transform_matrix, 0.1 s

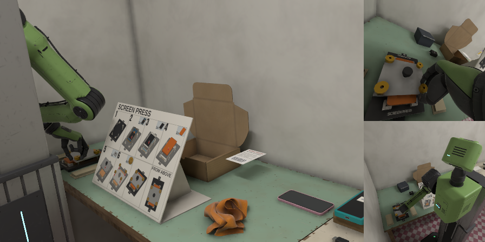R 189 -389 50, 1 -3 -100, -63 -78 2, 27, tips 14 26 124, 24 68 125, 6 68 125, -10 41 65. Base. Camera -1096 345 528, 66 -70 -26, -74 -66 -10
matrix: 0.777 -0.629 0.015 0.189 -0.628 -0.777 -0.032 -0.389 0.031 0.015 -0.999 0.050; gripper: 0.027; thumb: 0.014 0.026 0.124; index: 0.024 0.068 0.125; middle: 0.006 0.068 0.125; ring: -0.010 0.041 0.065
base: 0.000 0.000 0.000

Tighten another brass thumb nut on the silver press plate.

matrix: 0.794 -0.605 0.059 0.190 -0.604 -0.796 -0.046 -0.389 0.075 0.001 -0.997 0.066; gripper: 0.029; thumb: 0.015 0.024 0.124; middle: 0.006 0.069 0.125; ring: -0.010 0.040 0.066
